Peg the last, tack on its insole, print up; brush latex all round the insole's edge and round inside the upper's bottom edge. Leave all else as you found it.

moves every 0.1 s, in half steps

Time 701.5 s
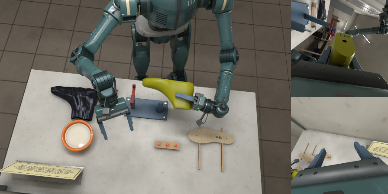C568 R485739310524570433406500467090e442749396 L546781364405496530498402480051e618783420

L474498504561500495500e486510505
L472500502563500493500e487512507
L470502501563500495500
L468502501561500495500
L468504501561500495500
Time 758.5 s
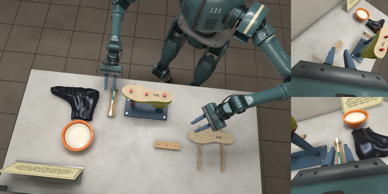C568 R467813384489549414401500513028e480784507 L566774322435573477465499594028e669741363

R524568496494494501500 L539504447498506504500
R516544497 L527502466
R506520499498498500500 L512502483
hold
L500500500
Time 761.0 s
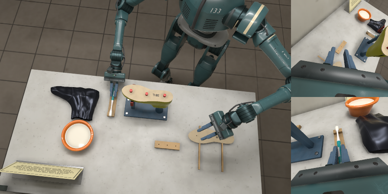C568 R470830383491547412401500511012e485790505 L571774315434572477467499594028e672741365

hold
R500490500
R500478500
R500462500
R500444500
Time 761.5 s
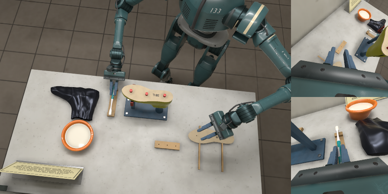C568 R470824383491547413401500511012e484789506 L571774315434572477467499594028e672741365

R500428500e481480506
R500424500e480478504
R498438498e484482503
R500458498
R500478500
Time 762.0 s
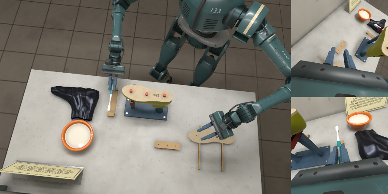C568 R470808383491548413401500511012e480785507 L571774315434572477467499594028e672741365

hold
hold
hold
B502498500
B509493500
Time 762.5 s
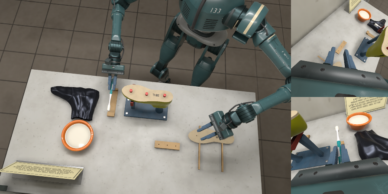C568 R469807383491547412401500511012e479784507 L570774315434572477467499594028e672741365

B519485499
B528478498
B534472497
B538469498
B538469498
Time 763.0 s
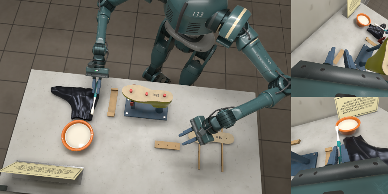C568 R447808378490547413401500511012e460784502 L547774310434572478468499595028e652741359

B536471498
B532475498
B525480498
B516487499
hold
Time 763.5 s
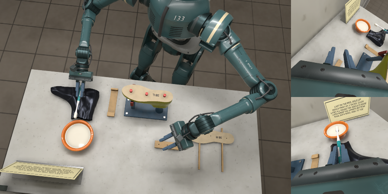C568 R429808374490548413401500512012e441784498 L529775305434572478468499595028e631741353

hold
hold
hold
hold
hold
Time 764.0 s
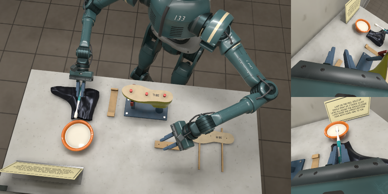C568 R430808374490547413401500512012e441784498 L530774305434572478468499595028e632741353

hold
R501496492504500500500
R500494482512500499500
R499488466520500498500
R500480456526500498500
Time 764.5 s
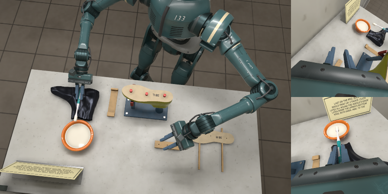C568 R429806369490557418401500512012e440784491 L530774305434572478468499595028e631741353

R498474450530500497500
R499474448532500497500
R501476448534498497500
R501480448532498497500
R498488450530500497500
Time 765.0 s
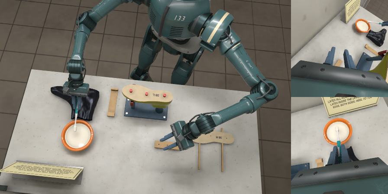C568 R429799354493579440401499510012e437775463 L530774305434572478468499595028e631741353

R500498456528500498500
R501502468522500500500
R500504478514500499500
hold
R500500498502500500500
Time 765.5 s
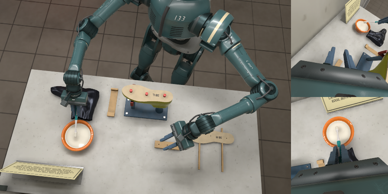C568 R429800348494588452400498510012e441767447 L530774305434572478468499595028e631741353

hold
hold
R500510498
R500520498
R500532498
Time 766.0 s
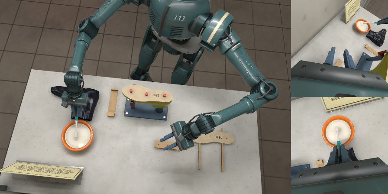C568 R429803348494588453400498510012e441768447 L530774305434572478468499595028e631741353

R500544498
R502548498
R502546496500500502500
R500534498
R500522500
